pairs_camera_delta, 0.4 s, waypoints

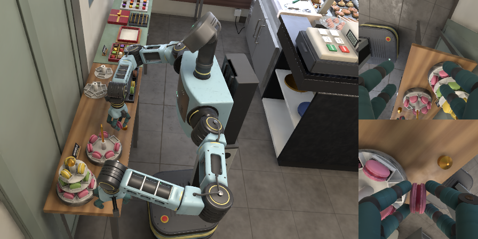R -288 23 1446, -10 67 73, 70 -48 54, 17, tips 19 -16 131, 19 17 131, -19 16 131, -19 -18 131. L -227 270 1036, -17 51 84, -95 13 -27, 63, tips 19 40 131, 19 -40 131, -19 -40 131, -19 40 131. Base. Camera 1203, 11 -68 -73

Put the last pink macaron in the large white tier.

R: position x=-16 y=+45 z=-26 rotation rx=-0.4 ry=-0.9 rz=-0.5 grip=-15 thumb thumb_x=+0 thumb_y=+3 thumb_z=-1 index index_x=+0 index_y=-4 index_z=-1 middle middle_x=+0 middle_y=-4 middle_z=-1 ring ring_x=+0 ring_y=+4 ring_z=-1 | L: position x=+0 y=+0 z=+0 rotation rx=+0.1 ry=+0.0 rz=+0.0 thumb thumb_x=+0 thumb_y=+0 thumb_z=+0 index index_x=+0 index_y=+0 index_z=+0 middle middle_x=+0 middle_y=+0 middle_z=+0 ring ring_x=+0 ring_y=+0 ring_z=+0 | base forward=+0 left=+0 turn_left=+0.0
